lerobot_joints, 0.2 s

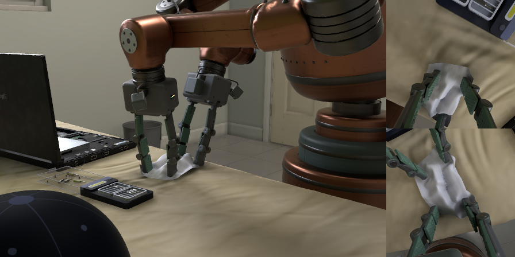R joints 71 23 -95 110 34 -74 84, 492 108 545, 30 17 -94, 50 -87 0, 54. L joints 50 46 -54 103 67 -85 -70, 575 173 544, -11 -14 -98, 79 -62 0, 52. Torso joints 219. Camera 713 1048 815, -23 -95 -22, -97 24 0
{"right_j1.pos": 71.4, "right_j2.pos": 22.8, "right_j3.pos": -94.9, "right_j4.pos": 110.3, "right_j5.pos": 33.6, "right_j6.pos": -74.3, "right_j7.pos": 84.2, "right_grip.pos": 39, "left_j1.pos": 50.1, "left_j2.pos": 46.0, "left_j3.pos": -53.8, "left_j4.pos": 102.6, "left_j5.pos": 66.8, "left_j6.pos": -84.6, "left_j7.pos": -70.1, "left_grip.pos": 38, "t1.pos": 219.3}

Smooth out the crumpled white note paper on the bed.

{"right_j1.pos": 71.1, "right_j2.pos": 23.3, "right_j3.pos": -95.2, "right_j4.pos": 110.9, "right_j5.pos": 33.0, "right_j6.pos": -74.4, "right_j7.pos": 84.5, "right_grip.pos": 42, "left_j1.pos": 50.2, "left_j2.pos": 46.0, "left_j3.pos": -54.0, "left_j4.pos": 102.0, "left_j5.pos": 66.5, "left_j6.pos": -84.4, "left_j7.pos": -70.5, "left_grip.pos": 41, "t1.pos": 218.9}
